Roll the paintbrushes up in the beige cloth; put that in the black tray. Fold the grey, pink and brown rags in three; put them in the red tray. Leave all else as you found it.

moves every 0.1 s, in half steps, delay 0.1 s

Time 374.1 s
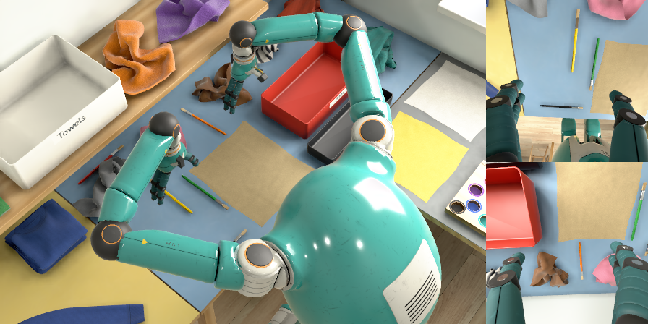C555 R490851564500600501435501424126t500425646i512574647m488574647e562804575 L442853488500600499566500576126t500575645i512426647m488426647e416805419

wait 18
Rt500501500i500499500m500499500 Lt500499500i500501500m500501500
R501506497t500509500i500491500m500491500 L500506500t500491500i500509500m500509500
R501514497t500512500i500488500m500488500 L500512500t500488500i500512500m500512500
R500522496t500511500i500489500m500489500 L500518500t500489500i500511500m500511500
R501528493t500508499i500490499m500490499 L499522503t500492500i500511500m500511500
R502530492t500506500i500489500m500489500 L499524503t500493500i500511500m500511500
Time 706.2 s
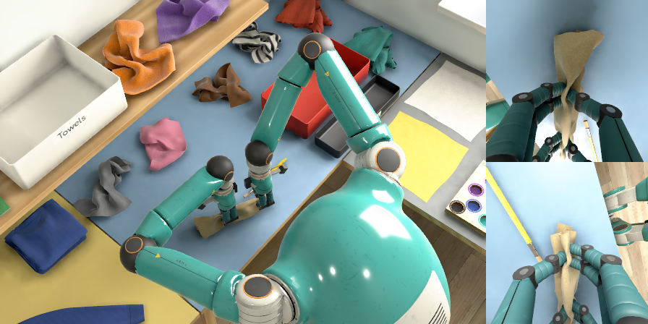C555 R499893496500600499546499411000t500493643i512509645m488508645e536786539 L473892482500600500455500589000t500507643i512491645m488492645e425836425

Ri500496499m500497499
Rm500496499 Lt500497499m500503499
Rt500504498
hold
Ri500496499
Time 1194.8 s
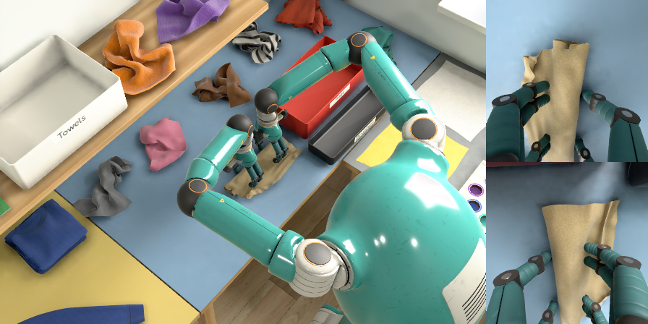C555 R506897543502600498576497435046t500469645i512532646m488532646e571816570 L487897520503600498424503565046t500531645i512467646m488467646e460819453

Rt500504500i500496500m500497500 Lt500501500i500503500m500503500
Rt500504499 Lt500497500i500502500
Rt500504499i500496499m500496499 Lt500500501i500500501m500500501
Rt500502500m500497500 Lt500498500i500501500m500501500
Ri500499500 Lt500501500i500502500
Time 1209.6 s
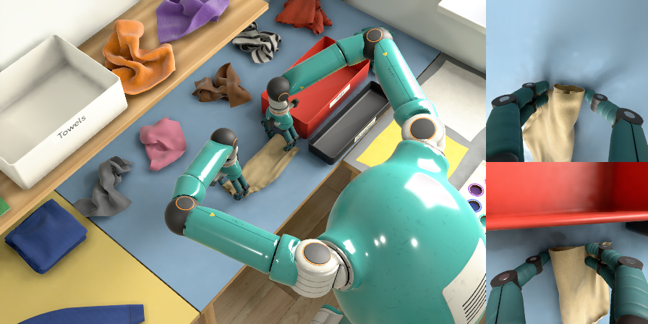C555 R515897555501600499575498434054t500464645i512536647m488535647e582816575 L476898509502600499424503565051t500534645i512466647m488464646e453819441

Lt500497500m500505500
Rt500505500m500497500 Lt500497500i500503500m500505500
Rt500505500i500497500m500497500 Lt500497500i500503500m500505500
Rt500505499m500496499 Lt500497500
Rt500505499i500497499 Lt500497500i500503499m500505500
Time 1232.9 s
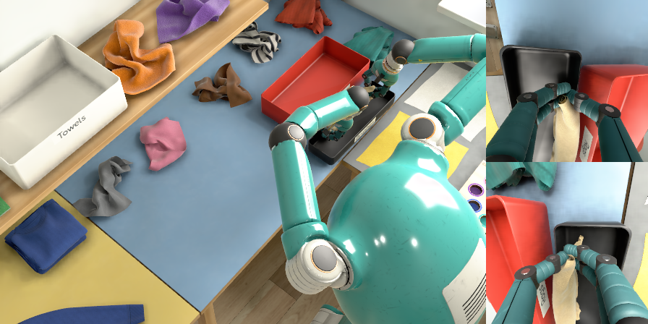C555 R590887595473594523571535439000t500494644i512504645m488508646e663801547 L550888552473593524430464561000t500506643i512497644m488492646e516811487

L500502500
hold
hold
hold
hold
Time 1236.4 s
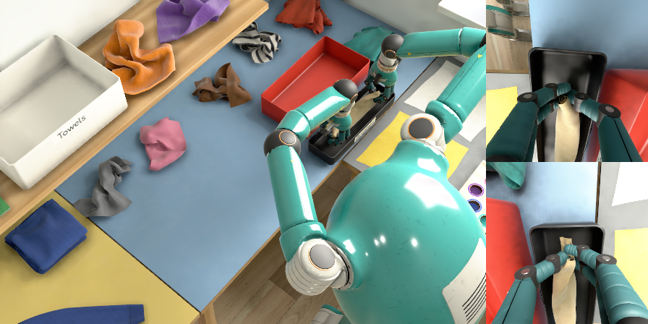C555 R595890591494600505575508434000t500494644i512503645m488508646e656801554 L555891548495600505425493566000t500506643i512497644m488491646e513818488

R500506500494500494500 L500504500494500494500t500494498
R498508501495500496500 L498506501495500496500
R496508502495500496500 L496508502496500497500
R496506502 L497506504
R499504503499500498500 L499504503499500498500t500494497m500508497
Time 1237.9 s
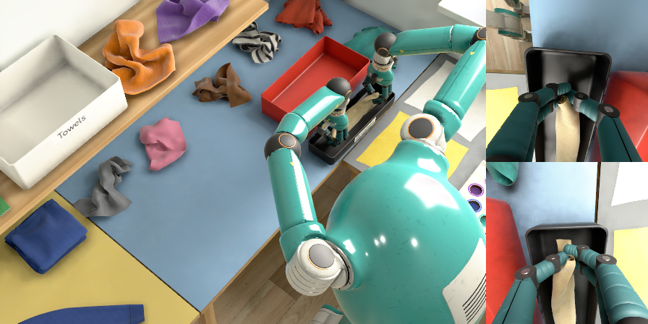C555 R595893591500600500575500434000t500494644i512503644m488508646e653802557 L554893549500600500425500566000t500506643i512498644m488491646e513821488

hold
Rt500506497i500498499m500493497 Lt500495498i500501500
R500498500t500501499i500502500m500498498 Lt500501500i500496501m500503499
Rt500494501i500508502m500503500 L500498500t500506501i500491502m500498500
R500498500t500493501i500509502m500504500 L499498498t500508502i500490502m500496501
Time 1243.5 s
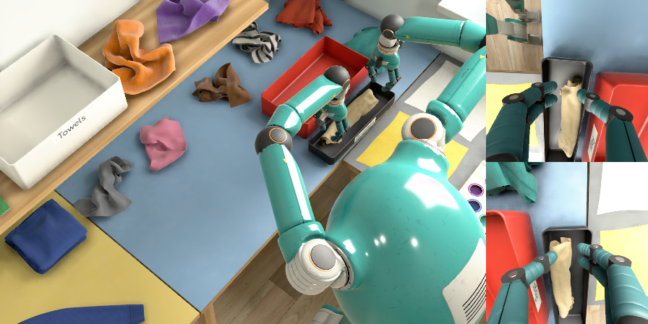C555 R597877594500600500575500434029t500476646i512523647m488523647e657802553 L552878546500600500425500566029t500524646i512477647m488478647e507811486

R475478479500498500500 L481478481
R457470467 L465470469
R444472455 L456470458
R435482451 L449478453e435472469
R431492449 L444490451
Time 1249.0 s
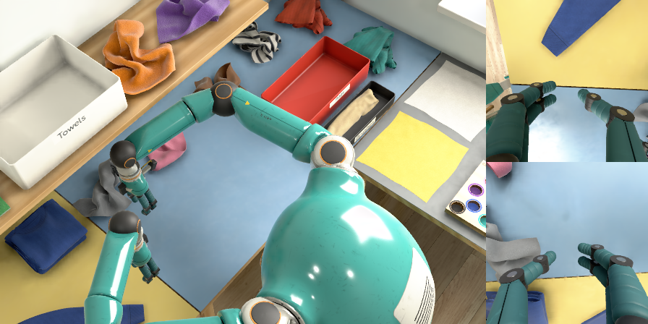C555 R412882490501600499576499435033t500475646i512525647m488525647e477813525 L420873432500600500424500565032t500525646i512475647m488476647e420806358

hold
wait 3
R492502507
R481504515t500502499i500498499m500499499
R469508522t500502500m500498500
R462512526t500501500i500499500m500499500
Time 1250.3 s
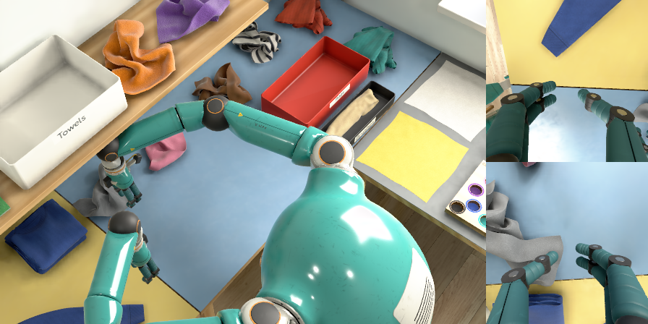C555 R399887499502600499576498435025t500479645i512521646m488521647e470821514 L420873432500600500424500565032t500525646i512475647m488476647e420806358

R479538516t500500501m500499500
R489536508t500502499i500499500m500497499
R493526504t500499500m500501500
R496514502m500501500
Rt500499501i500500501
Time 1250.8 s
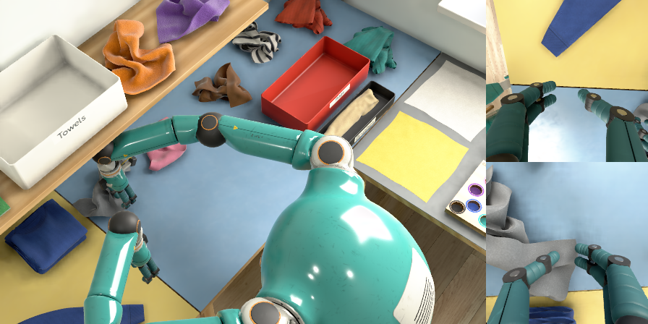C555 R395895502501600499576498435023t500480645i512520646m488519646e468826509 L420873432500600500424500565032t500525646i512475647m488476647e420806358

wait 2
R500500500
hold
R500502500
R500504500
R500506500
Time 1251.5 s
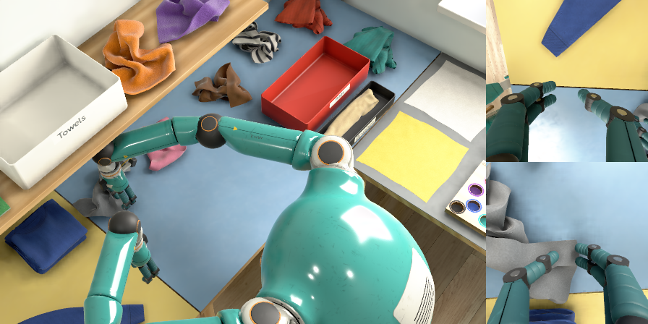C555 R395896503501600499576499435024t500479646i512520647m488520646e468826509 L420873432500600500424500565032t500525646i512475647m488476647e420806358

R502508499
R503508501
R501508502
R500500500
hold
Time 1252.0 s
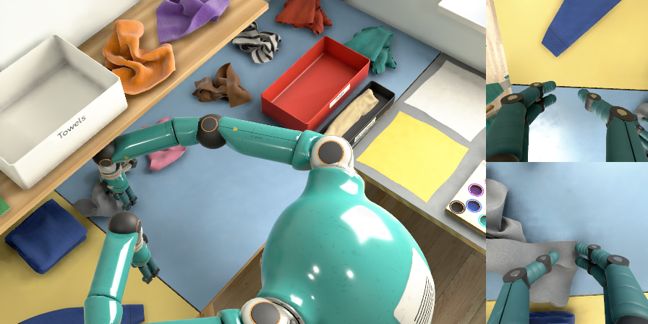C555 R395897503501600499576499435024t500479646i512520647m488520646e468827509 L420873432500600500424500565032t500525646i512475647m488476647e420806358

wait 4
R501500502t500499500
R501502502
R501504502
R500506500
hold
hold
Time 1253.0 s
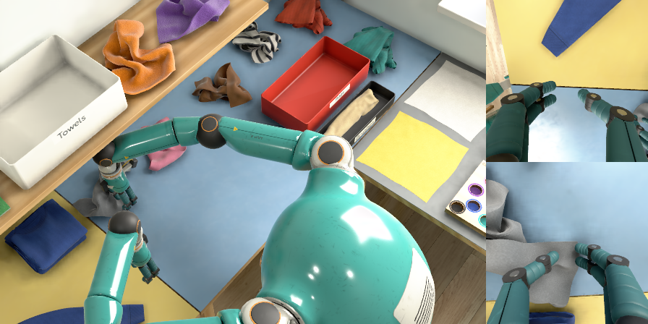C555 R395897503501600499576499435024t500479645i512520647m488520646e468827510 L420873432500600500424500565032t500525646i512475647m488476647e420806358

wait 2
Ri500499499
R500506500t500503499i500496499m500497499
Rt500507498i500494498m500495499
R502506499t500510497i500492498m500492498
R502506499t500509497i500493498
R500506500499502498500t500506498i500494499m500495499
Rt500504499m500496499
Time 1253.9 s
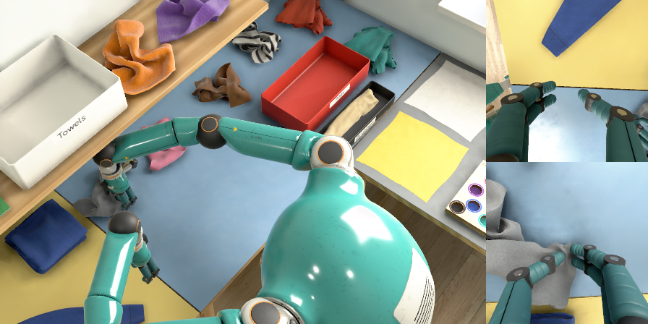C555 R395898503501600499575498434006t500489642i512511644m488513644e468828509 L420873432500600500424500565032t500525646i512475647m488476647e420806358

R500504500t500503500i500497500
R500506500t500503500i500497500m500497500
R500506500499500498500m500497500
Rt500503500i500497500m500497500
Rt500504499i500496499m500496499
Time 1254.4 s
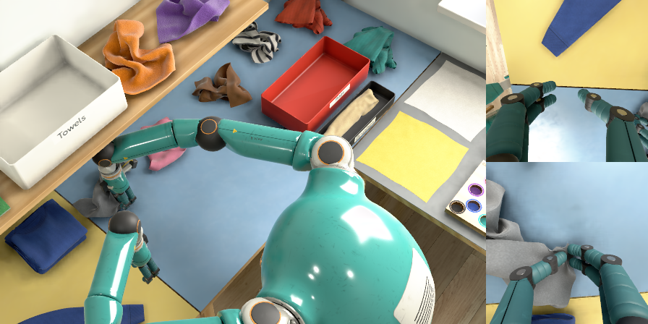C555 R395898503502600498575497434001t500491642i512508644m488510644e467828508 L420873432500600500424500565032t500525646i512475647m488476647e420806358

hold
Rt500504499i500496499
Rt500504499m500498500
Ri500495499
R501508502497500499500m500498500
Rt500504499
Ri500494499
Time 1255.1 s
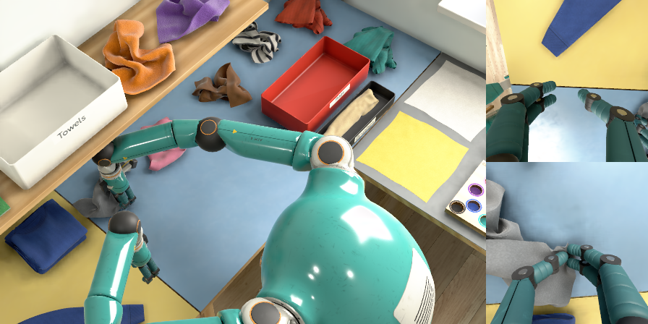C555 R395898503503600497575496434000t500493643i512508645m488506644e467828508 L420873432500600500424500565032t500525646i512475647m488476647e420806358

R500506500t500505498m500498500
hold
Ri500494498
Rt500506498m500498499
hold
hold
Ri500493498
hold
Rm500498500
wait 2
Rt500506497m500498499
R500500500
hold
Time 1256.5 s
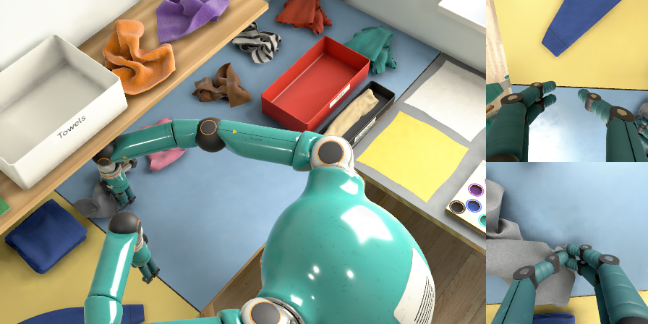C555 R396897502503600497575496434000t500494643i512507646m488504644e467828508 L420873432500600500424500565032t500525646i512475647m488476647e420806358

hold
R501496502i500495498
R503490501
R505486497
R508488493t500504499i500497499
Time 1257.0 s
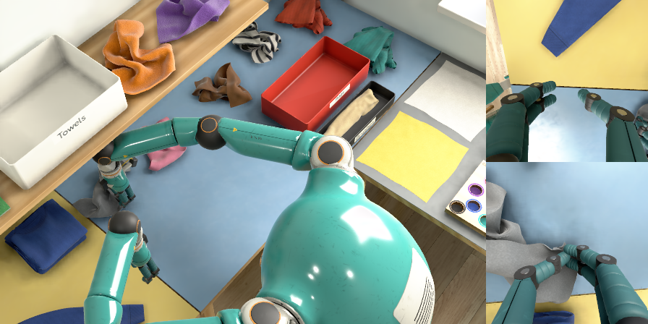C555 R396896502503600497575496434000t500496642i512503644m488504644e468827510 L420873432500600500424500565032t500525646i512475647m488476647e420806358

R510490492
R512492493
R514494492t500504498i500497499m500497499
R514494492
R513494491m500496499
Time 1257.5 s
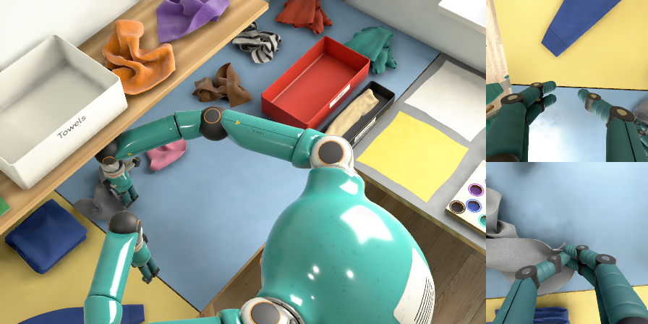C555 R399893500503600497575496434000t500497643i512503645m488504644e470824515 L420873432500600500424500565032t500525646i512475647m488476647e420806358

R513494491t500504498
R513496491
R514494492i500496498
R510496492t500505498
R504498495
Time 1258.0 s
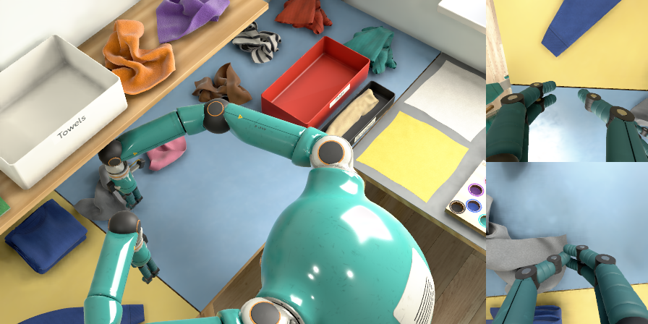C555 R403892498502600497575496434000t500497643i512503645m488504644e472822519 L420873432500600500424500565032t500525646i512475647m488476647e420806358

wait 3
Rt500498501i500501501m500501501
Rt500497501i500502501m500502501
hold
hold
R497500504t500500501
R495500507t500498501i500502500m500502500
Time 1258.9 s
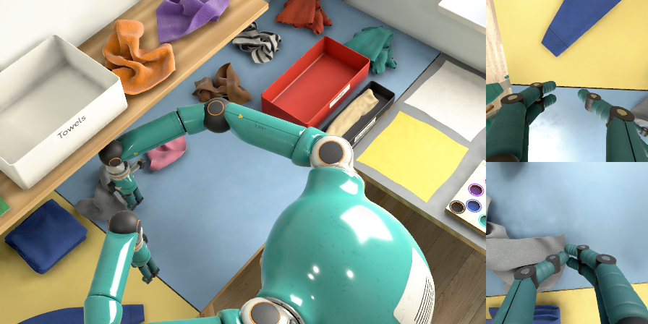C555 R403892498503600497575496434000t500494644i512504646m488506645e472822519 L420873432500600500424500565032t500525646i512475647m488476647e420806358

R491500512501500502500t500492502i500508501m500507501
R487500514t500493501i500507501m500505501
R488500516503500501500t500487501i500514501m500512501
R488502516t500496500i500505500m500504500
R489502513501498502500t500490500i500510500m500510500
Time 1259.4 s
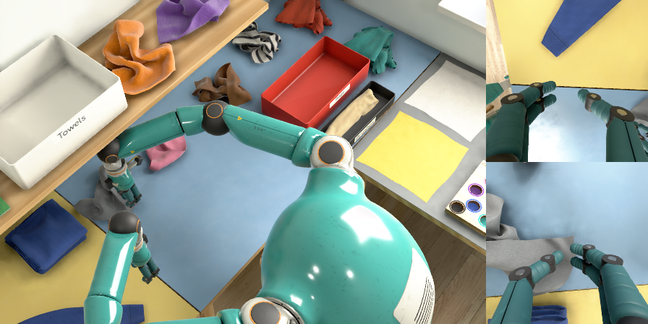C555 R400892502502600499575498434016t500483646i512516647m488516646e471823516 L420873432500600500424500565032t500525646i512475647m488476647e420806358

R491506512t500497500i500503500m500504500
R493510508501500502500t500491500i500509500m500510500
R496514505m500507500
R496514502
R498512501
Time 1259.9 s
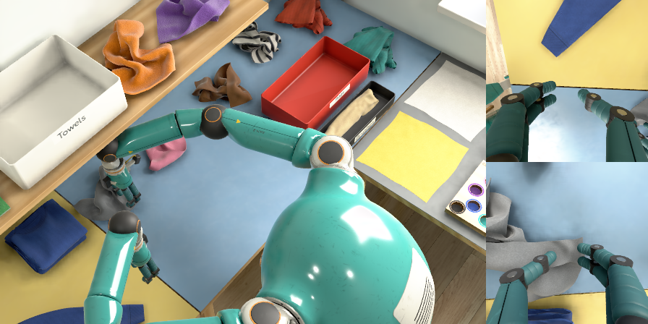C555 R398895504501600499576498435034t500474646i512525647m488525646e470825515 L420873432500600500424500565032t500525646i512475647m488476647e420806358

hold
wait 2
R500500500
R500502500
R501506502
R501508502
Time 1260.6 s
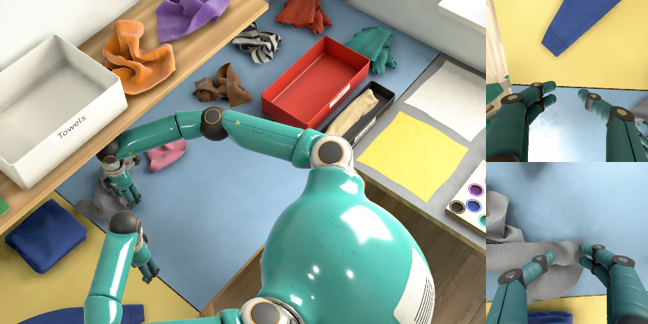C555 R398896504501600499576499435036t500473646i512526647m488526646e470826515 L420873432500600500424500565032t500525646i512475647m488476647e420806358

R500508500
R499508498
R500508500
R500500500
hold
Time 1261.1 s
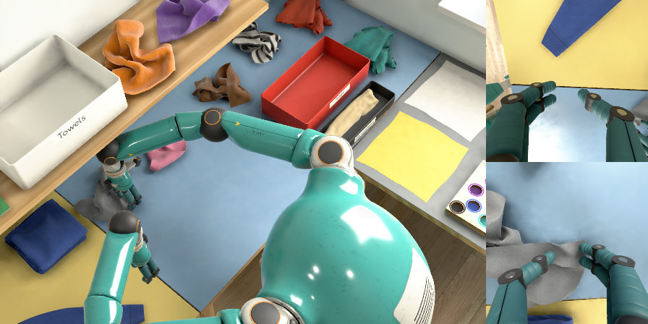C555 R398897504501600499576499435036t500473645i512526646m488526646e470826515 L420873432500600500424500565032t500525646i512475647m488476647e420806358

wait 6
R500502500
R500504500
hold
R502506499t500499500
hold
R500508500
hold
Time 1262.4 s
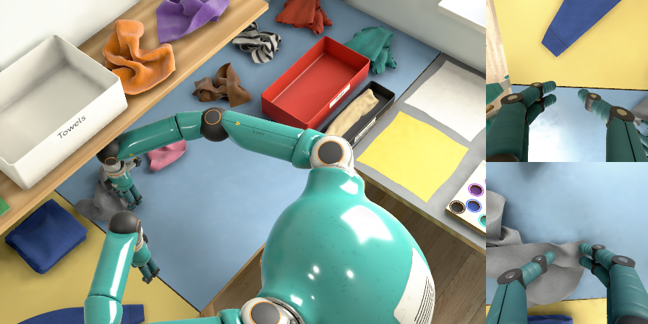C555 R398897504501600499576499435036t500473645i512526646m488526646e470826515 L420873432500600500424500565032t500525646i512475647m488476647e420806358

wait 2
Rt500504499i500497499m500497499
R500506500t500509498i500493499m500493499
Rt500511497i500492498m500492498
Rt500509498i500493499m500493499
R500506500t500506499i500494499m500494499
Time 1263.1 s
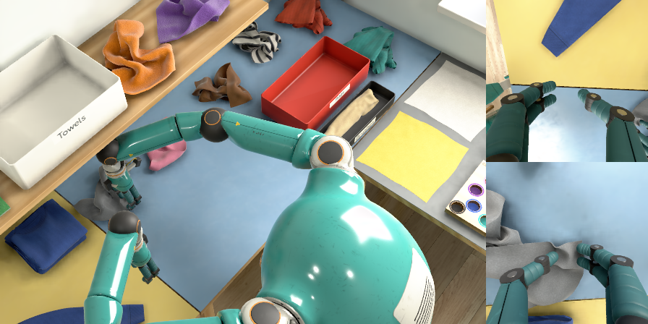C555 R398898504501600499576498435021t500482643i512520645m488520645e470827514 L420873432500600500424500565032t500525646i512475647m488476647e420806358

Rt500504500i500495500m500495500
R501506502499500498500t500503500i500496500m500496500
Rt500503500i500496500m500496500
hold
R500506500
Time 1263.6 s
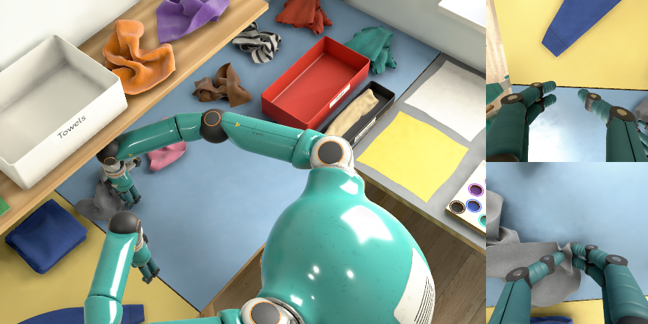C555 R398898504502600498576498435008t500488643i512513644m488514644e470827514 L420873432500600500424500565032t500525646i512475647m488476647e420806358

R500508500t500500501i500499501m500499501
Rt500501501i500499501m500498501
Rt500501500
Rt500504499i500497500m500497500
R500508500499500498500t500503499
Rt500504499i500496499m500496499
Rt500504499
Ri500496499m500496499
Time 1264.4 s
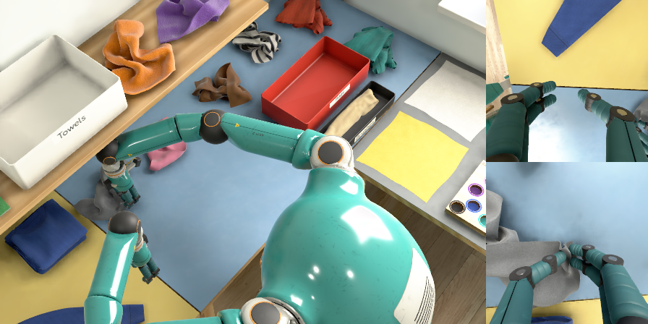C555 R398898504502600498575497435002t500491643i512510644m488510644e470827513 L420873432500600500424500565032t500525646i512475647m488476647e420806358

Rt500504498m500496499
Rt500504498
hold
R501506502499500498500i500497500
hold
R500508500
Rt500505498
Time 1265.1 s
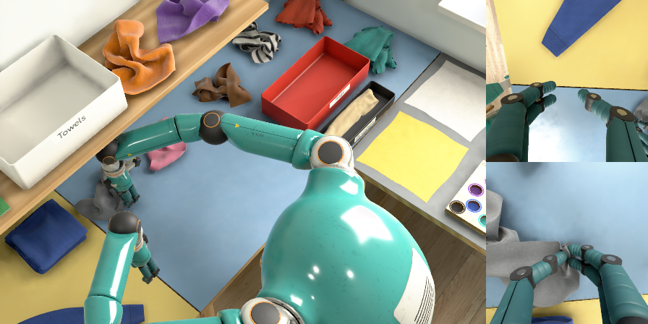C555 R398898504503600497575496434001t500491643i512509644m488509644e469827513 L420873432500600500424500565032t500525646i512475647m488476647e420806358

Ri500497499
hold
Rm500497499
R501506502
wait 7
R500500500
R502498499
R504494498t500504499
R505488497t500504499m500497500
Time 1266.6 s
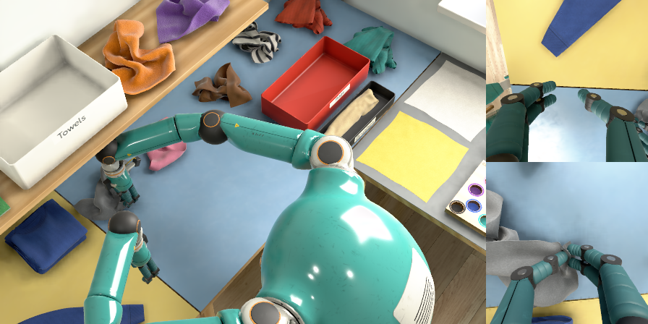C555 R398897504503600497575496434000t500493642i512508644m488508644e470827513 L420873432500600500424500565032t500525646i512475647m488476647e420806358

R507486496i500497500
R509488495i500496499
R511492492t500505498m500496499
R513494491i500496499
R513494491
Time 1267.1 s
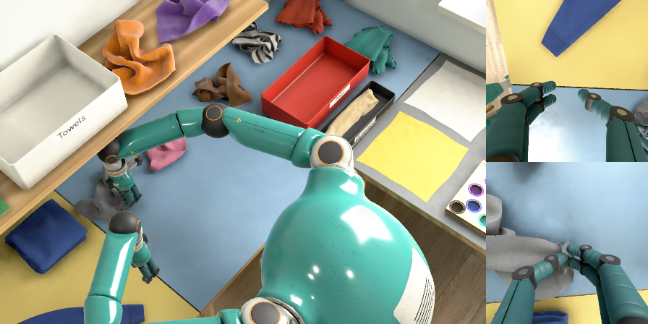C555 R401894502503600497575496435000t500493643i512508645m488507645e471824517 L420873432500600500424500565032t500525646i512475647m488476647e420806358

R513494491i500495499
R514494488499500498500m500496499
R513496491t500506498
R511496492
R508498493i500495498m500495498
